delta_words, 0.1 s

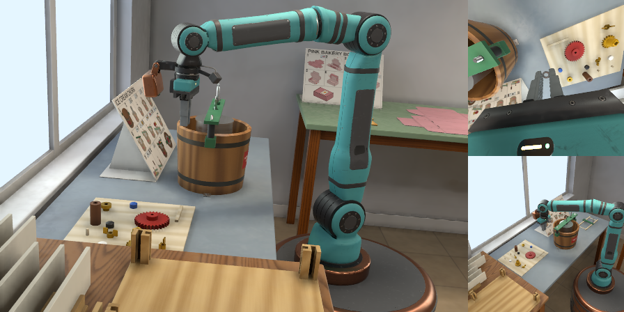R -108 375 1423, 0 100 -1, -16 -1 -99, 14. Base. Camera 645, 2 31 95, 100 -8 0

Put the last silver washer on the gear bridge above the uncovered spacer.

R right 40 up 20 away 58 tipaway 1 close 14 B500500500
